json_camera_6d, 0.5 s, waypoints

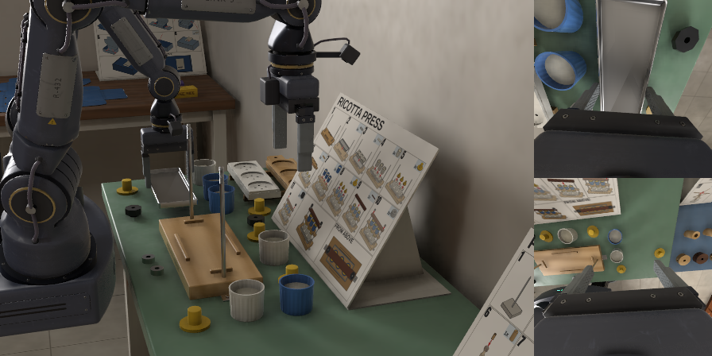R 37 -40 1236, 0 95 32, 28 31 -91, 110. L -221 5 1850, 0 95 33, -96 9 -25, 83. Base. Camera 645, 0 -95 -32
{"right": {"position": [0.037, -0.040, 1.236], "rotation": [0.960, -0.094, 0.263, 0.279, 0.308, -0.909], "gripper": 0.110}, "left": {"position": [-0.221, 0.005, 1.850], "rotation": [0.263, 0.313, -0.913, -0.965, 0.089, -0.247], "gripper": 0.083}, "base": [0.000, 0.000, 0.000]}

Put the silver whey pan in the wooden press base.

{"right": {"position": [0.037, -0.040, 1.236], "rotation": [0.960, -0.096, 0.262, 0.279, 0.308, -0.910], "gripper": 0.110}, "left": {"position": [-0.236, -0.162, 1.769], "rotation": [0.264, 0.312, -0.913, -0.965, 0.091, -0.247], "gripper": 0.072}, "base": [0.000, 0.000, 0.000]}
